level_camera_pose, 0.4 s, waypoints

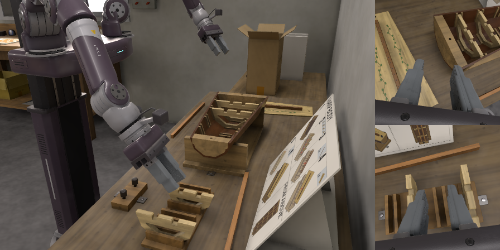R -37 387 591, 59 78 -22, -35 1 -94, 30. L 138 248 1353, 46 69 -56, -78 0 -63, 40. Base. Camera 516, -1 40 92, 100 2 0
R491597398559578478465501406030 L534562588546569444422500437040 B500500500

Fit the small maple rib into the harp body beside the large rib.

R486600385559578478464500407030
